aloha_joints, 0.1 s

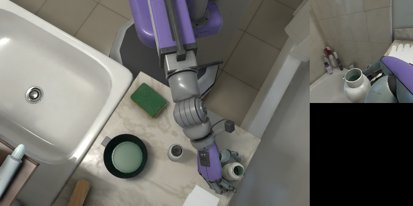R joints -86 92 28 28 -40 29, -8 680 51, -67 34 -66, 47 88 -2, 66, tips 15 6 122, 21 88 123, 4 88 123, -13 89 119, -28 89 104. Torso joints 499. Camera 198 653 911, -5 -25 -97, -97 24 -1
[-1.507, 1.604, 0.028, 0.492, -0.695, 0.513, 0.71, 0.015, 0.006, 0.122, 0.021, 0.088, 0.123, 0.004, 0.088, 0.123, -0.013, 0.089, 0.119, -0.028, 0.089, 0.104, 0.499]

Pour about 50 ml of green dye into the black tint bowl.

[-1.495, 1.628, 0.026, 0.491, -0.721, 0.514, 0.71, 0.015, 0.006, 0.122, 0.022, 0.088, 0.123, 0.004, 0.088, 0.123, -0.013, 0.089, 0.119, -0.028, 0.089, 0.104, 0.499]
